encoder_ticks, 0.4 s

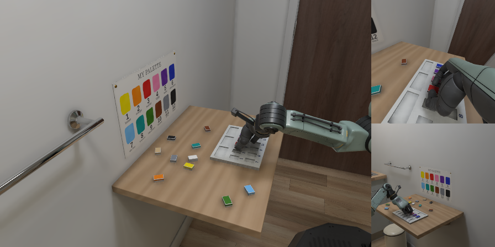R joints -17 2 108 -46 -105 114, 537 -33 816, 42 -10 -90, -22 -98 0, 7, tips 22 37 129, 24 71 131, 8 54 76, -14 51 68. Torso joints 620. Base. Camera 531 823 1375, 21 -85 -48, -98 -22 -3
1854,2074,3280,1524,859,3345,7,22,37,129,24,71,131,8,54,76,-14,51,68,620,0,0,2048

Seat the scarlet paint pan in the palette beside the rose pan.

1853,2077,3290,1521,849,3335,9,22,34,129,24,73,131,8,53,76,-14,51,68,620,0,0,2048
